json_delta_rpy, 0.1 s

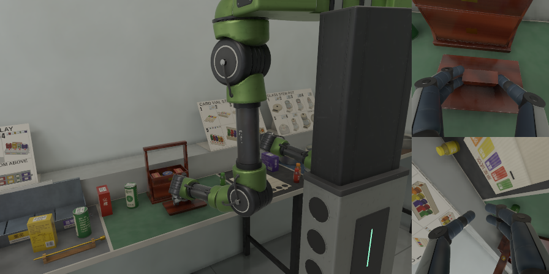R 609 -128 166, 70 9 -71, -67 42 -61, 18, tips 0 -18 146, 12 17 147, -12 17 147. L 534 248 40, 73 0 -68, 0 -100 -1, 56, tips 0 37 145, 12 -36 147, -12 -37 146. Base. Camera -577 626 664, 88 -39 -27, -42 -91 -4

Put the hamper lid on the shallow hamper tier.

{"left": {"position": {"x": 0.1, "y": -0.3, "z": 3.0}, "grip": 0.31, "middle": {"middle_x": 0.0, "middle_y": 0.6, "middle_z": 1.0}}}
